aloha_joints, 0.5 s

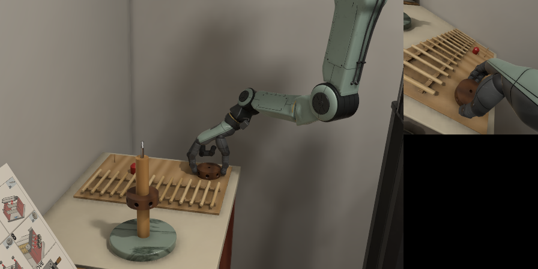R joints 47 -1 81 35 -63 -56, 450 -211 32, -1 14 -99, 100 1 -1, 73, tips 19 8 149, 31 101 150, 8 99 150, -13 49 79. Torso joints 843. Camera 246 1213 712, 15 -92 -36, -98 -17 3
[0.813, -0.012, 1.417, 0.612, -1.102, -0.972, 0.64, 0.019, 0.008, 0.149, 0.031, 0.101, 0.150, 0.008, 0.099, 0.150, -0.013, 0.049, 0.079, 0.843]

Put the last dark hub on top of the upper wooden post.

[0.813, -0.022, 1.475, 0.599, -1.141, -0.943, 0.48, 0.020, 0.034, 0.146, 0.030, 0.089, 0.149, 0.008, 0.087, 0.148, -0.013, 0.049, 0.073, 0.843]
